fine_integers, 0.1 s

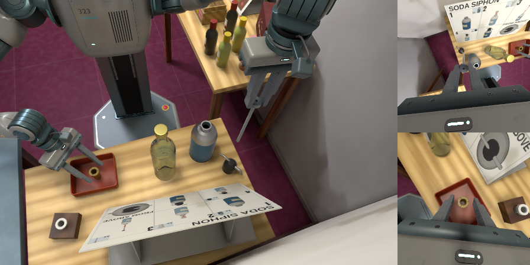R 533 -135 67, 28 41 -87, 82 -57 0, 56. L 608 324 460, 0 0 -100, -3 -100 0, 25. Base. Camera 905 79 922, -46 18 -87, 24 97 8
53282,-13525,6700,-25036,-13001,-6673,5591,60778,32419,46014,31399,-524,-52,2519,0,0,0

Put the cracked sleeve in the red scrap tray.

52954,-13988,7708,-25035,-12999,-6673,5591,60748,32414,46044,31406,-528,-22,1549,-5,6,5
